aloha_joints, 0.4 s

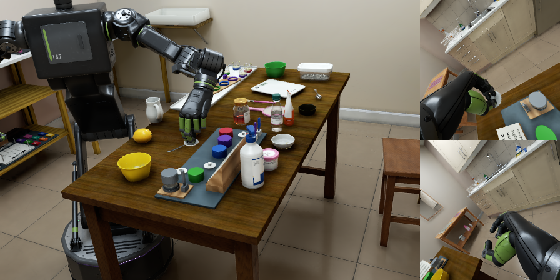R joints -36 52 0 124 9 0 113, 377 -224 914, 41 87 -26, 90 -43 -1, 9, tips 18 30 106, 18 65 108, 6 43 74, -10 40 66, -21 39 60. L joints 55 46 -23 59 73 -77 -35, 605 418 971, 2 -8 -100, -88 48 -5, 3, tips 15 -37 124, 24 -56 125, 6 -54 125, -10 -42 56, -22 -42 51. Torso joints 439. Base. Camera 1720 428 1514, -89 3 -45, 8 99 -9
[0.963, 0.799, -0.397, 1.032, 1.270, -1.342, -0.608, 0.03, 0.015, -0.037, 0.124, 0.024, -0.056, 0.125, 0.006, -0.054, 0.125, -0.010, -0.042, 0.056, -0.022, -0.042, 0.051, -0.634, 0.910, 0.003, 2.171, 0.149, -0.005, 1.976, 0.10, 0.018, 0.030, 0.106, 0.018, 0.065, 0.108, 0.006, 0.043, 0.074, -0.010, 0.040, 0.066, -0.021, 0.039, 0.060, 0.439, 0.000, 0.000, 0.000]

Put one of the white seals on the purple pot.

[0.953, 0.808, -0.392, 1.052, 1.275, -1.343, -0.600, 0.00, 0.016, -0.045, 0.122, 0.022, -0.050, 0.123, 0.006, -0.050, 0.123, -0.011, -0.042, 0.056, -0.021, -0.041, 0.052, -0.647, 0.906, 0.013, 2.177, 0.147, -0.001, 1.974, 0.10, 0.018, 0.030, 0.106, 0.018, 0.064, 0.107, 0.006, 0.043, 0.073, -0.010, 0.040, 0.066, -0.021, 0.039, 0.060, 0.439, -0.037, 0.009, 0.115]
